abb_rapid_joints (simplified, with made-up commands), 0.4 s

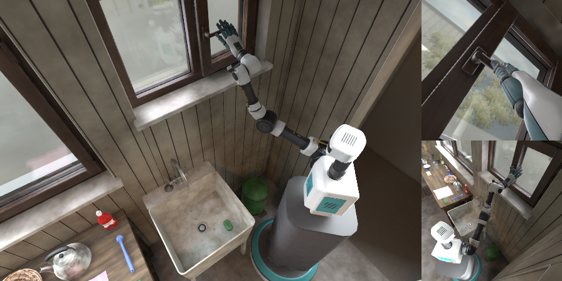R joints 105 12 50 -40 -54 15, 593 -479 1745, 66 -64 -40, 27 -29 92, 29, tips 56 104 74, 27 143 97, 4 154 102, -18 145 98, -40 123 85. Torso joints 446. Camera 366 649 2372, 18 -61 -77, -98 -21 -6
MoveAbsJ [105.2,11.6,49.5,-40.0,-53.8,15.1], v10, fine, tool0;
g_MoveTo 29.3;
Set_thumb [56.0,104.0,74.2];
Set_index [26.7,143.1,97.0];
Set_middle [4.4,153.6,101.7];
Set_ring [-17.7,144.7,97.6];
Set_little [-39.8,122.9,85.0];
Set_torso [446.4];

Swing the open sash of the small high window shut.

MoveAbsJ [106.8,11.5,44.5,-43.7,-51.7,18.2], v50, fine, tool0;
g_MoveTo 29.9;
Set_thumb [56.8,103.2,75.0];
Set_index [26.6,143.1,97.0];
Set_middle [4.3,153.7,101.7];
Set_ring [-17.7,145.5,97.1];
Set_little [-39.9,122.5,85.6];
